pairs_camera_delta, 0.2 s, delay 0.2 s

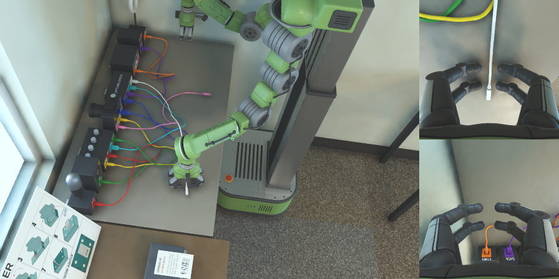R -107 -478 1844, -8 56 82, -12 82 -57, 17, tips 18 -17 131, 18 17 130, -18 17 131, -18 -16 131. L -91 164 1501, -8 55 83, 99 -7 14, 23, tips 19 20 130, 18 -20 131, -18 -20 131, -18 20 131. Base. Camera 1337, 8 -56 -82

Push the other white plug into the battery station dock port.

R: position x=+0 y=+0 z=+0 rotation rx=-0.1 ry=+0.0 rz=+0.0 grip=+1 thumb thumb_x=+0 thumb_y=+0 thumb_z=+0 index index_x=+0 index_y=+0 index_z=+0 middle middle_x=+0 middle_y=-1 middle_z=+0 ring ring_x=+0 ring_y=-1 ring_z=-1 | L: position x=+1 y=-1 z=-3 grip=+1 thumb thumb_x=+0 thumb_y=+0 thumb_z=+1 index index_x=+0 index_y=+0 index_z=+0 middle middle_x=+0 middle_y=+0 middle_z=+0 ring ring_x=+0 ring_y=+0 ring_z=+0 | base forward=+0 left=+0 turn_left=+0.0
